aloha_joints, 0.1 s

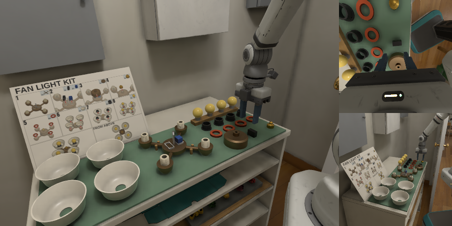R joints 50 16 129 1 35 -111, 315 -298 90, 1 1 -100, -87 49 -1, 46. Torso joints 491. Base. Camera 216 379 429, 49 -76 -43, -85 -52 -7
[0.870, 0.283, 2.247, 0.025, 0.610, -1.946, 0.42, 0.491, 0.000, 0.000, 0.000]

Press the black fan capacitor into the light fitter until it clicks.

[0.917, 0.323, 2.254, 0.010, 0.563, -1.981, 0.42, 0.491, 0.000, 0.000, 0.000]
